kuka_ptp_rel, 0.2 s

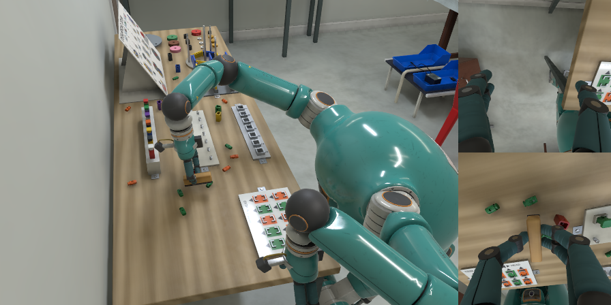R joints 144 57 -85 86 -62 98 -20, 534 -91 864, -13 2 -99, -14 -99 0, 14, tips 0 -16 146, 12 15 147, -12 16 146. L joints 135 110 -64 119 -60 111 -44, 388 361 915, -1 0 -100, 0 -100 0, 126, tips 0 75 145, 12 -74 147, -12 -74 147. Torso joints 231. Base. Camera 608 800 1640, -16 -77 -61, -98 20 0

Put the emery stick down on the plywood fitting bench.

R: PTP_REL {A1 0.60, A2 0.20, A3 -1.32, A4 -0.64, A5 0.78, A6 -1.14, A7 5.17}
R: GRIP(0.0)
L: PTP_REL {A1 0.08, A2 0.00, A3 0.07, A4 -0.01, A5 0.06, A6 0.10, A7 0.05}
